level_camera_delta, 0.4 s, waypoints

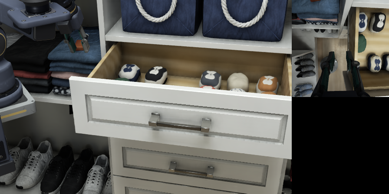R -211 498 1194, 15 93 33, 98 -8 -19, 30. Camera 1486, -1 49 87, 100 2 0

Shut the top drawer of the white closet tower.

R563485422490512493485
